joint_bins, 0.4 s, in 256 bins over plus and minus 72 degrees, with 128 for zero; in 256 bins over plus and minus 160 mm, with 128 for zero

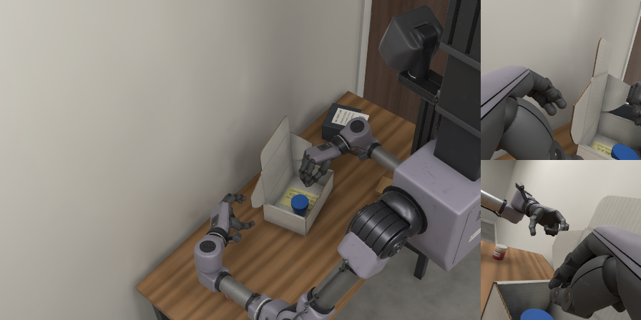R joints 13 -4 78 -111 80 111, 465 26 141, -6 62 -78, 36 74 56, 0, tips 15 41 123, 21 52 125, 5 50 124, -12 41 60, -27 38 54. L joints 7 32 75 -71 65 138, 492 255 176, -2 -82 -58, -89 28 -36, 62, tips 16 -8 124, 24 -85 125, 5 -86 125, -11 -40 66, -27 -38 60. Torso joints 522. Base. Camera -438 903 1702, 54 -38 -75, -64 -76 -8

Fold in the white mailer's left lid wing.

129 126 125 126 124 126 0 128 128 128 128 128 128 128 127 128 128 128 128 128 128 128 132 126 122 130 128 129 165 128 128 128 128 128 128 128 128 128 128 128 128 128 128 128 128 128 128 128
